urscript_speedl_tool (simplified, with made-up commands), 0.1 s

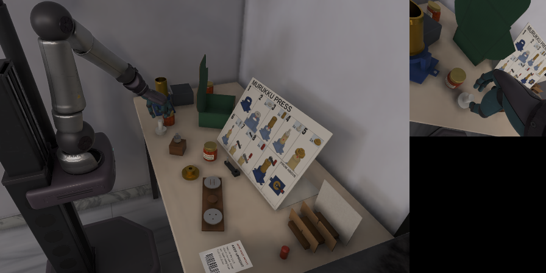R -191 640 1029, 0 100 0, 99 0 16, 34, tips 15 22 124, 24 71 125, 6 71 125, -10 40 66, -21 39 60. Base. Camera 731, 0 59 81, 100 -1 0

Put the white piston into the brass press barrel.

speedl(in_tool([0.001, 0.001, 0.033, 0.00, 0.00, 0.00]), a=5)
rq_move(165)
set_thumb([0.000, 0.000, 0.000])
set_index([0.000, 0.000, 0.000])
set_middle([0.000, 0.000, 0.000])
set_ring([0.000, 0.000, 0.000])
set_little([0.000, 0.000, 0.000])
set_base([0.000, 0.000, 0.00])
